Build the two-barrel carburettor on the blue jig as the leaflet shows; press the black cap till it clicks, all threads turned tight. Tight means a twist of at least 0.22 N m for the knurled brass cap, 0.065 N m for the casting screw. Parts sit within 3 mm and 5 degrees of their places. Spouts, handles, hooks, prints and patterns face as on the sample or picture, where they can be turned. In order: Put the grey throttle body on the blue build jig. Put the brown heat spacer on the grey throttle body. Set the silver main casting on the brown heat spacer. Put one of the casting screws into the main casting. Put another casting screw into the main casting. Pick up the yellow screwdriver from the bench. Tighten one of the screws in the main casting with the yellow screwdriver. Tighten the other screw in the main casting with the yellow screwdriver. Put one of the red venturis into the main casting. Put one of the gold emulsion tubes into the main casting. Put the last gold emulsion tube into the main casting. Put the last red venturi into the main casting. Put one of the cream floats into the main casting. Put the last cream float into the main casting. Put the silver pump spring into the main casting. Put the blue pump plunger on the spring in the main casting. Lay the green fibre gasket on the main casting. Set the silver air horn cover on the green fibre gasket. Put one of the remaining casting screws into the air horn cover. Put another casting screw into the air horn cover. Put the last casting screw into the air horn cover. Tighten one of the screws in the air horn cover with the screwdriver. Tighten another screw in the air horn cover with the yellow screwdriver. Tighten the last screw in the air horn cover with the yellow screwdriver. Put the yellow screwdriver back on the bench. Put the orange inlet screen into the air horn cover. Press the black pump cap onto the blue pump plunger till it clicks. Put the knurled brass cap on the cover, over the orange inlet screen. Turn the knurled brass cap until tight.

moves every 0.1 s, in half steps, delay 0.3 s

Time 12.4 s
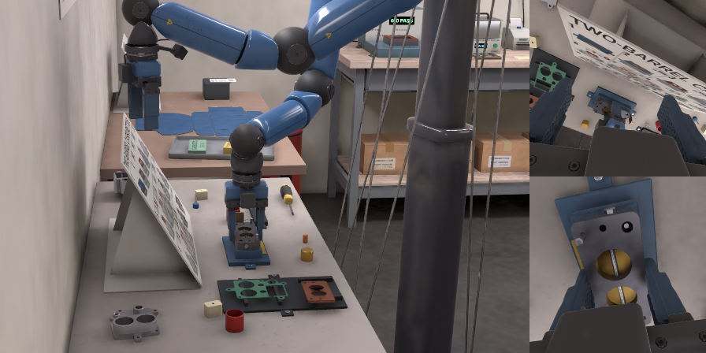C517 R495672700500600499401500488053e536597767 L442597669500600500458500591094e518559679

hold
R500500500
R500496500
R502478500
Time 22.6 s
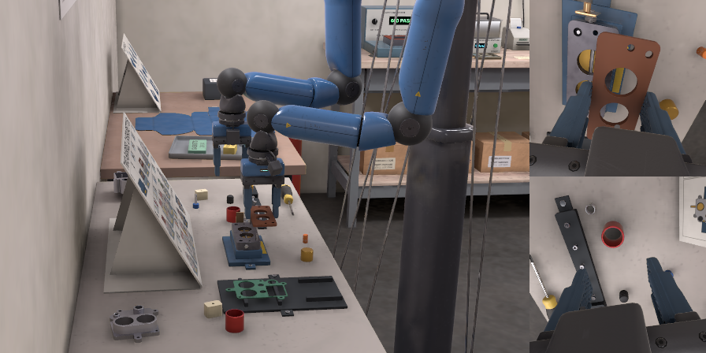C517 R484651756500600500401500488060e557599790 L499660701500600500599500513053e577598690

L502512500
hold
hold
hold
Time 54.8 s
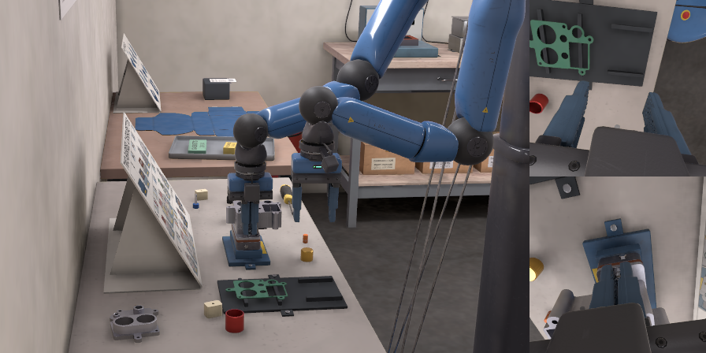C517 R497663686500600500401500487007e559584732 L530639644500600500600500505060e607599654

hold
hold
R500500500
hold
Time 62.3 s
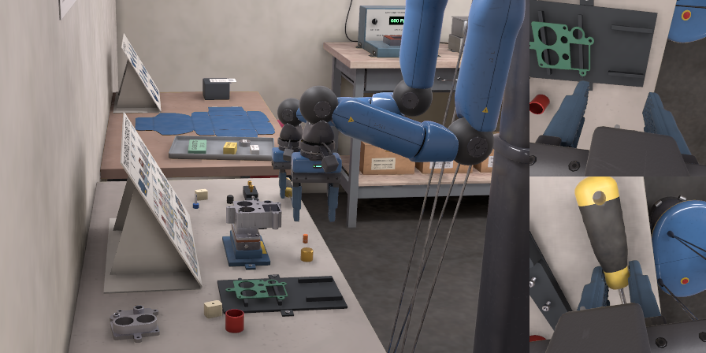C517 R523673785500600499599500515025e598600763 L530638646498600502600502500060e608599655

R510460421477408508500 L504460572528564524500
R508462425477408512500 L504462570528566526500
R508464427475408516500 L504462568528564528500
R506464429475408518500 L505462566526564528500
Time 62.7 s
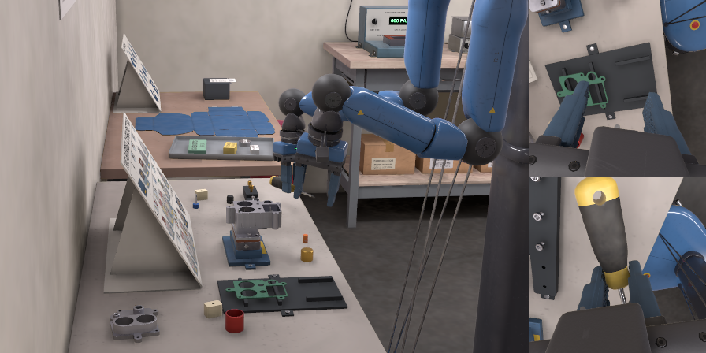C517 R525665769502599486574509567025e602600762 L531630660488597522591520463051e612600655

R506466431474410522500 L506462568525562530500
R507466433474410526500 L506460568527560532500
R507466433474412530500 L508460568527556532500
R507464433473414532500 L507460564523548530500
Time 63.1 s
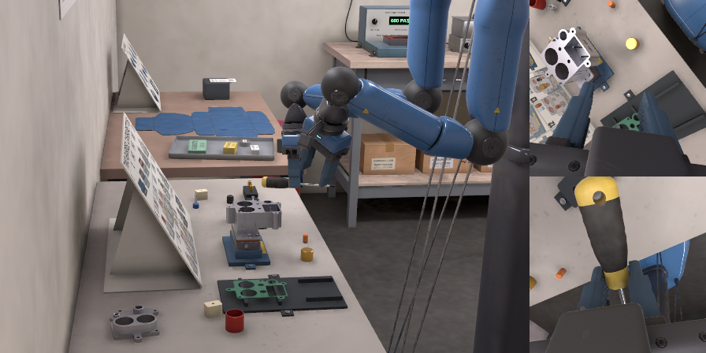C517 R526657753504595470511530595025e604600762 L532622675485587547557546432050e615600656

R507464433473416536500 L506468550518534523500
R506462431473418540500 L505478534513522513500
R508462429472418544500 L504486522509514507500
R508460427472422546500 L503490514504510504500
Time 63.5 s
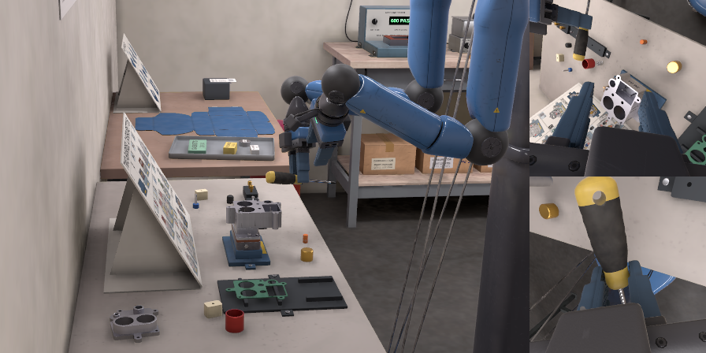C517 R528649738506589455444540572025e604600762 L533614688488575565518566428050e614600655

R508460427472428546500 L501494508502506502500
R508462431476436544500 L500498506
R506468445481454536500 L502500502502500500500
R505476459486470523500 L502500500
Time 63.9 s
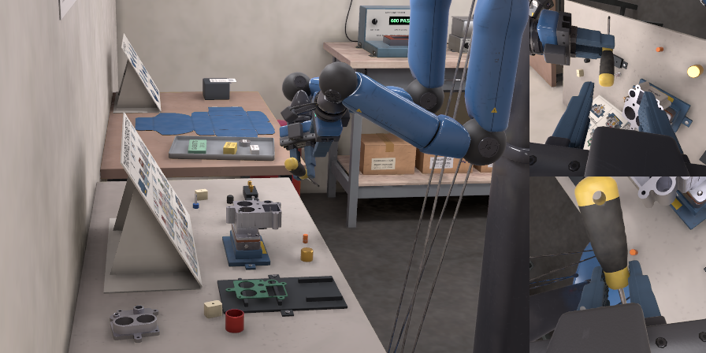C517 R530641722508580441404523518025e605600763 L534612692491571569510570429050e613600655

R504486474491482515500
R501490484495488508500
R501494492496494504500
R500496494498496504500
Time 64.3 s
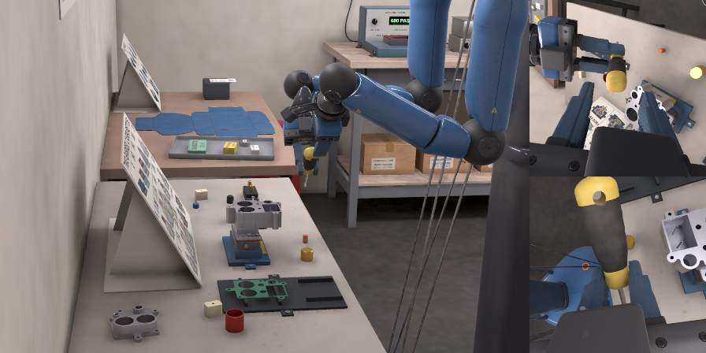C517 R531636712508575435400503491025e604600763 L534612692491571570509571430050e613600655

hold
L500498500
hold
hold
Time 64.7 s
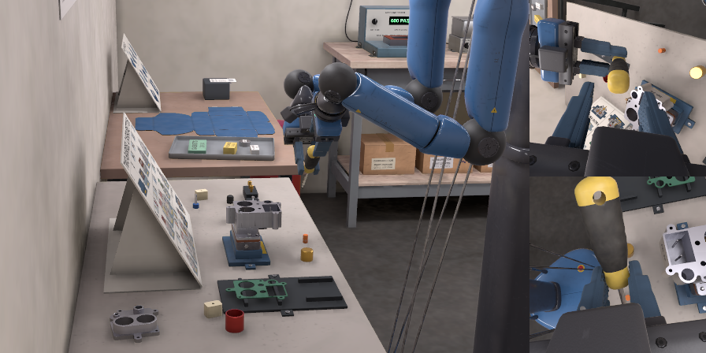C517 R531635711509574434401500487025e604600763 L534612692491571570510571430050e613600655

hold
hold
L498500502
hold
L498500500
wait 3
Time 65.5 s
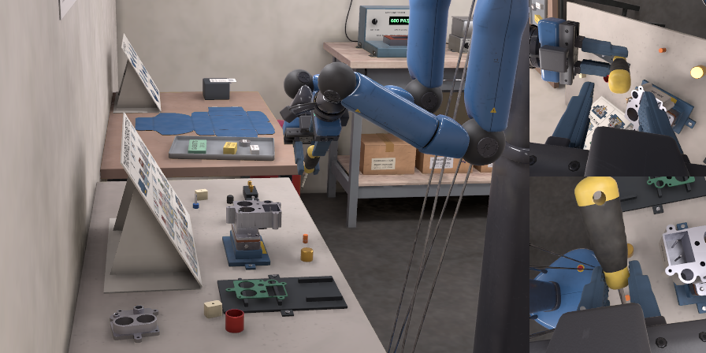C517 R531635711509574434401500487025e604600763 L533612693491571570510571430050e613600655

L500504504
L499510512
L498526526
L495540541
L494546547
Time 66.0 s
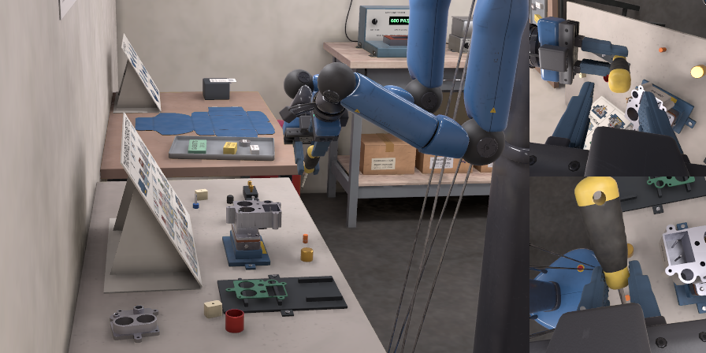C517 R531635711509574434401500487025e604600763 L533612693491571570510571430050e613600655

L494546547
L495540541
L496532530
L498522520
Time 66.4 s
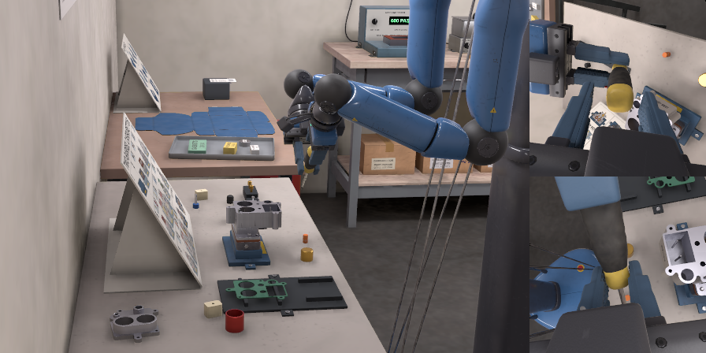C517 R531635711509574434401500487025e604600763 L532621702491571570510571430050e614600655

L499512514
L499506508
L498504504
hold
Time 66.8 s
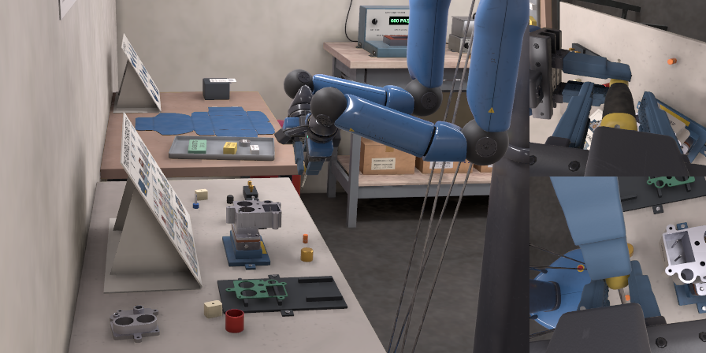C517 R531635711509574434401500487025e604600763 L531627708491571570510571430050e614600655

hold
L500498500500500500460
L500500500500500500460
L500500500500500500460
